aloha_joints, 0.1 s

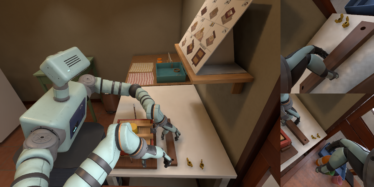R joints 89 87 -51 124 102 -90 82, 534 -237 947, 0 0 -100, 99 12 0, 62, tips 13 2 105, 18 76 105, 4 77 105. L joints 86 29 -57 88 76 -108 104, 614 2 795, -8 0 -100, -100 -1 8, 59, tips 13 -3 105, 18 -75 105, 4 -75 105. Torso joints 118. Base. Camera 541 -542 1455, -10 83 -55, 99 6 -8
[1.501, 0.512, -1.000, 1.539, 1.326, -1.889, 1.822, 0.74, 0.013, -0.003, 0.105, 0.018, -0.075, 0.105, 0.004, -0.075, 0.105, 1.555, 1.521, -0.892, 2.162, 1.788, -1.571, 1.431, 0.77, 0.013, 0.002, 0.105, 0.018, 0.076, 0.105, 0.004, 0.077, 0.105, 0.118, 0.000, 0.000, 0.000]

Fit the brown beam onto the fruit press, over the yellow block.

[1.500, 0.512, -1.000, 1.539, 1.326, -1.889, 1.822, 0.49, 0.013, -0.014, 0.105, 0.018, -0.063, 0.105, 0.004, -0.063, 0.105, 1.555, 1.521, -0.892, 2.161, 1.788, -1.571, 1.431, 0.78, 0.012, 0.002, 0.105, 0.018, 0.076, 0.105, 0.004, 0.077, 0.105, 0.118, 0.000, 0.000, 0.000]
